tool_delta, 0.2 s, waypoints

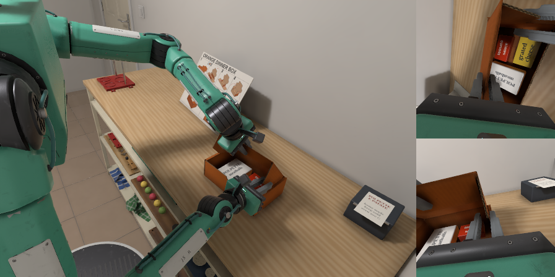R 201 548 553, 76 13 63, 63 3 -77, 18. L 147 492 653, 45 80 39, -61 59 -52, 14. Base. Camera 1474, 3 57 82, 100 -5 0

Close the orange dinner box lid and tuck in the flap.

R500500489499500500500 L499501502500500500499 B500500500
